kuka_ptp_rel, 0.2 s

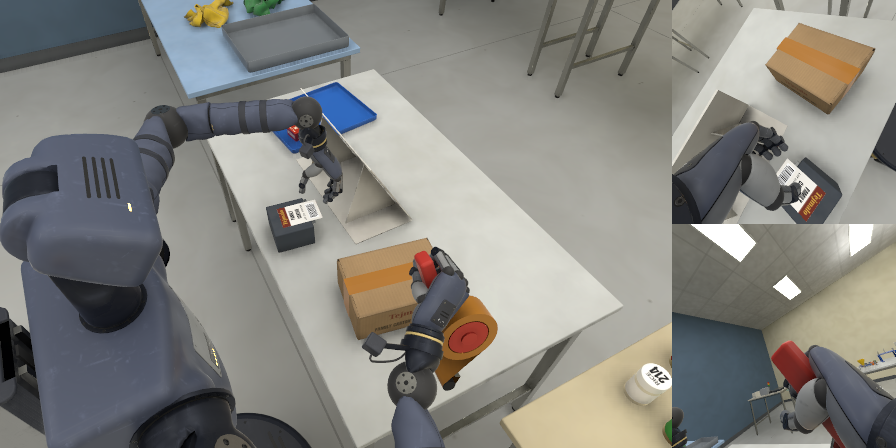R joints 37 53 -51 129 -48 -22 156, 504 -57 411, 37 92 -9, 71 -22 67, 0, tips -4 19 122, 20 36 76, 5 31 75, -8 22 72, -18 23 77. L joints 76 64 -76 92 89 -81 -4, 503 354 199, -42 16 -89, -75 50 44, 49, tips 15 -15 124, 21 -79 125, 4 -79 125, -13 -80 122, -27 -81 109. Torso joints 709. Base. Camera 145 -411 1024, 32 59 -75, 86 -50 -3

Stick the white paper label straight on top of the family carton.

R: PTP_REL {A1 -11.96, A2 -5.68, A3 18.19, A4 -4.61, A5 -10.60, A6 13.15, A7 10.83}
L: PTP_REL {A1 -0.15, A2 0.62, A3 -1.53, A4 -3.98, A5 -2.90, A6 -1.93, A7 5.85}
L: GRIP(50.3)
